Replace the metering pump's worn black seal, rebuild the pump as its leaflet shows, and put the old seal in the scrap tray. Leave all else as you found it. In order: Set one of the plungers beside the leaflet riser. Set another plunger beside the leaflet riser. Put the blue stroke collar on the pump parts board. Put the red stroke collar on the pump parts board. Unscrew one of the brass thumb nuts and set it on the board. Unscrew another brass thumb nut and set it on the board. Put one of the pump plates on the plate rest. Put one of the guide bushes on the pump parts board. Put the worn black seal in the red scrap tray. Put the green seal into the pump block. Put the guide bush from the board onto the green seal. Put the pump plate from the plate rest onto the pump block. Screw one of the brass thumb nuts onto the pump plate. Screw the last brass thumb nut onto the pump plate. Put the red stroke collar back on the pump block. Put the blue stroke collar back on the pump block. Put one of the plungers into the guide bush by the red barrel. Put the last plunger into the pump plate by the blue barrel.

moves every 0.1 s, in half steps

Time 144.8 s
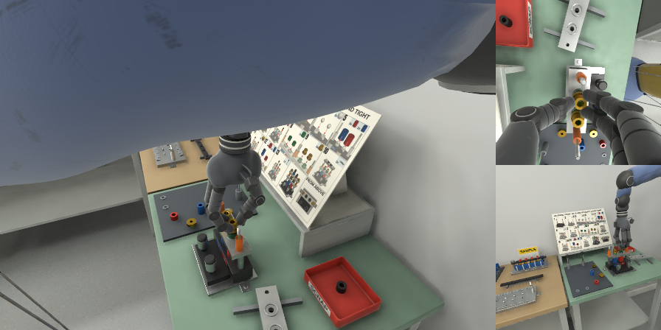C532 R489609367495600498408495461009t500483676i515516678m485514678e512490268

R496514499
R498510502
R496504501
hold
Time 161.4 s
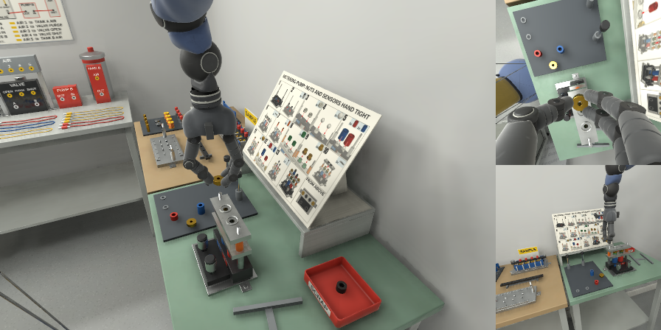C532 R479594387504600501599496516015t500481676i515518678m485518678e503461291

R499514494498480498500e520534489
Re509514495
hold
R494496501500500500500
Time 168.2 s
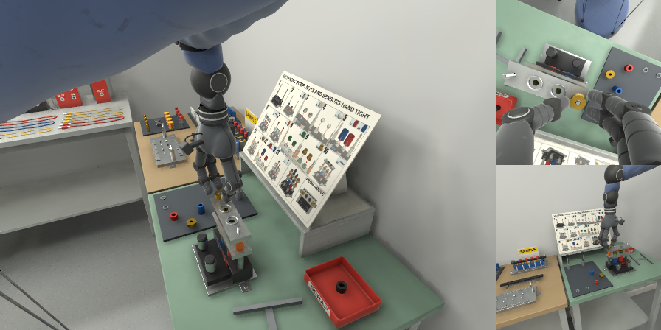C532 R480602386500600500435500576029t500474676i515525678m485525678e512482288

R498498500500408500500
R498498500500408498500e499494496
R496496501500408498500
R496496501500408500500e498494498
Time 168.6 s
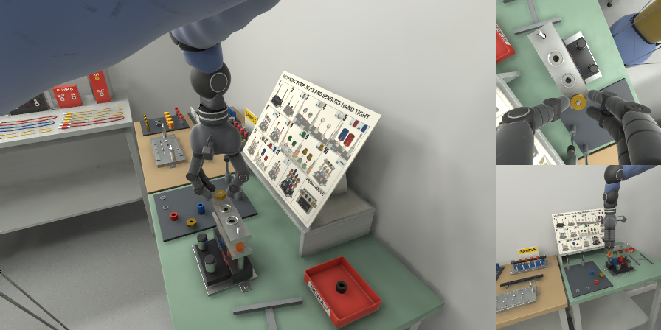C532 R480602386500600500400500507029t500474676i515525678m485525678e511480289

R496498501502406500500
R498498500502406500500e497492495
R498498500500408498500
R496496501500408498500
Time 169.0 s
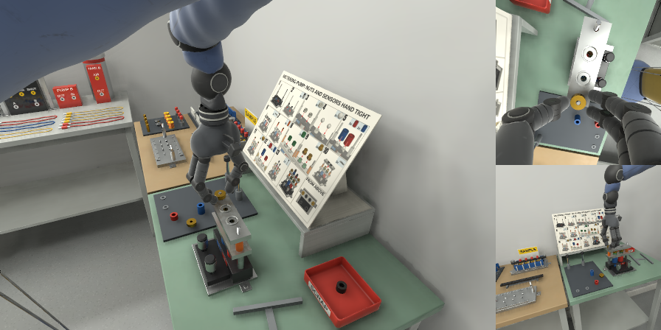C532 R480602386500600500416500446029t500474676i515525678m485525678e511478289

R496496501500408500500e499496496
R498496500502408500500
R498498500502408500500e497492495
R496498499500408498500
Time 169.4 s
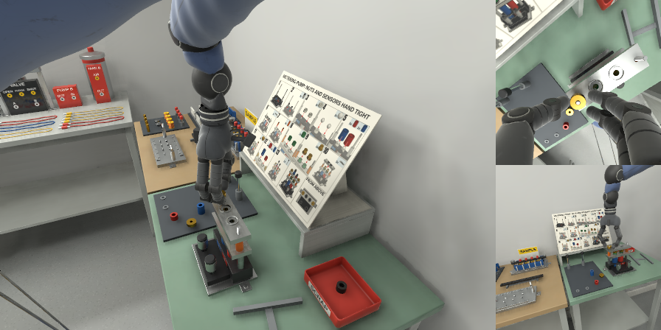C532 R480602386500600500480500402029t500474676i515525678m485525678e510476289

R496496501500408498500
R496498499502406500500e497496495
R498498500502406500500
R498496500500408500500
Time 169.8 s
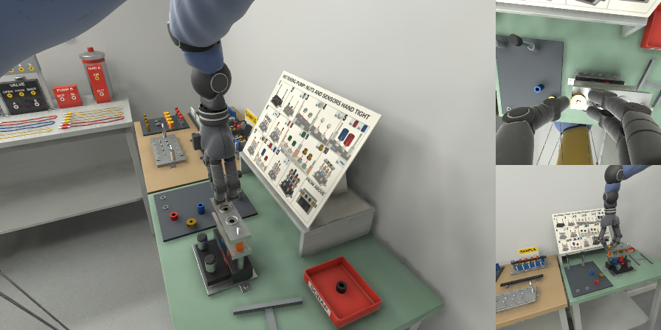C532 R480602386500600500550500413029t500474676i515525678m485525678e509473290

R496498499500408500500e496494501
R496502501502408498500
R496502501502412498500t500504500i500495500m500495500
R498498500500422500500e514528492
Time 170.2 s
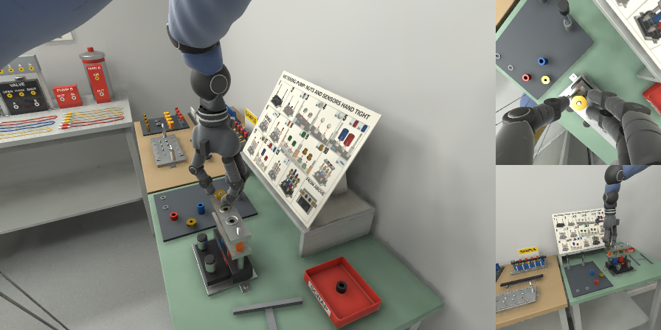C532 R480603386500600500593500464025t500475676i515523678m485523678e508472291

R498498500500442500500t500504500i500495500m500495500
R498500500500470500500t500504500i500495500m500495500
Rt500499500i500495500m500495500
Ri500495500m500495500
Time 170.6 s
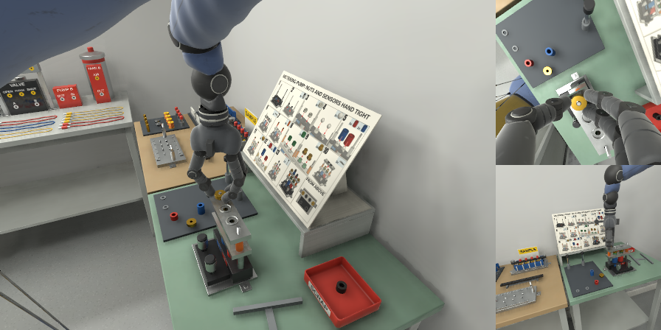C532 R480603386500600500599500484019t500476677i515518679m485518678e509475290

Rt500502499i500498499m500499499
R496498499500512500500t500509498i500496498m500496498
R496498499500538500500t500514496i500492497m500493497
R496496499500562500500t500515495i500490496m500491497
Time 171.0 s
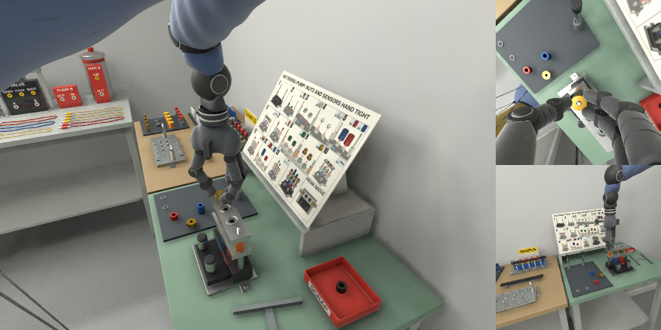C532 R480603386500600500594500465016t500478676i515517678m485517678e510476290

R498496500500580500500i500490496m500490497e503512494
R498498500498590500500i500489496
R498496500498592500500
R498496498498592500500e505512493
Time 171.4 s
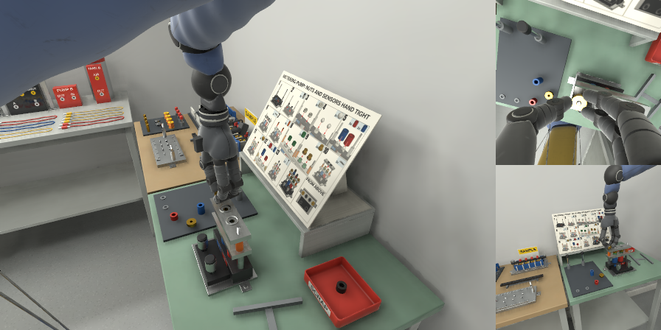C532 R480603386500600500550500414015t500478676i515516678m485516678e511478289

R498496498500594500500
R496496499500594500500e503510494
R496496499498592500500
R496496499498592500500
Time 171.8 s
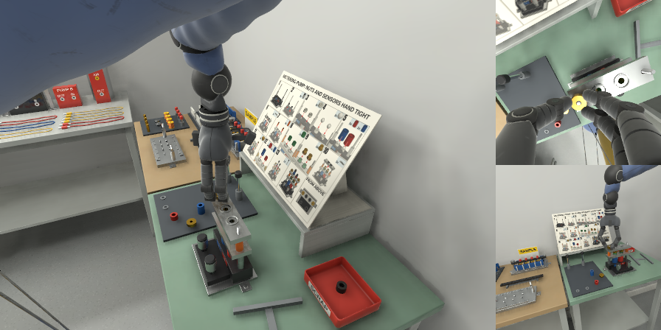C532 R480603386500600500481500402015t500478676i515516678m485516678e511480289

R496496499498594500500e505512495
R496496497498594500500
R496496499500592500500e503510494
R496496499500592500500
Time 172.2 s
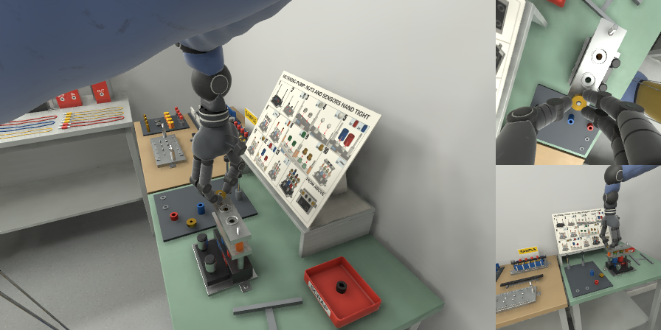C532 R480603386500600501421500439015t500478676i515516678m485516678e512482288

R496496497498592500500
R496496499498592502500e505512497
R496496499500592500500
R496496499500592500500e503510494
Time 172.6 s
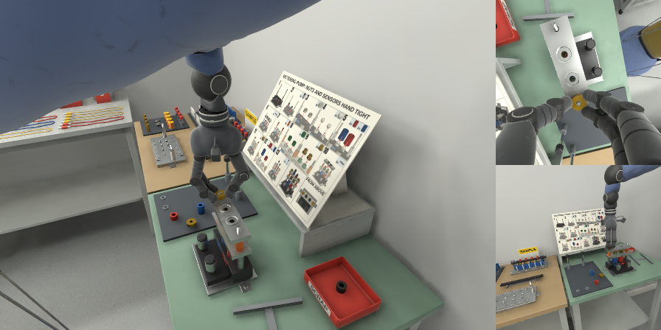C532 R480603386500600501400500505015t500478676i515516678m485516678e513484288

R496496499498594502500
R496496499498594502500e503510496
R496496499498592500500
R496496499500592500500
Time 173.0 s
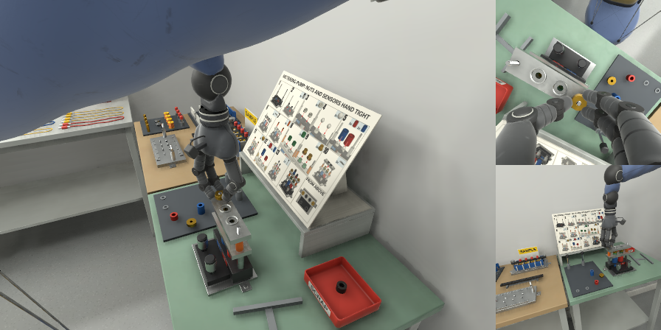C532 R480603386500600500428500570015t500478676i515516678m485516678e513486288

R496496499500592500500e503512494
R496496499498592500500
R496496501498592500500e505510497
R496496501500594500500
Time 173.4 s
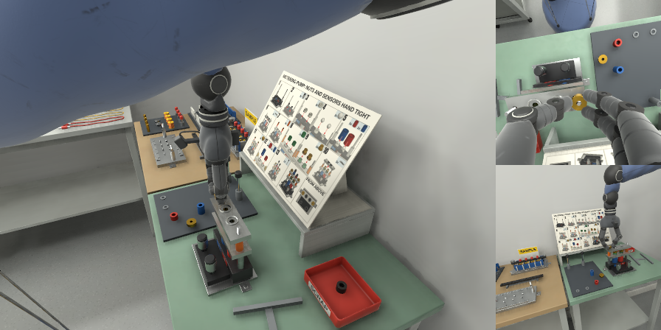C532 R480603386500600500491500600015t500479676i515516678m485516678e514488288

R496496501500594500500e503510492
R498496500500592500500t500511496i500492497m500493497e501504494
R498496502500582500500t500504499i500497499m500497499e492478499
R498496502500568500500t500499500i500501500m500501500e492476499
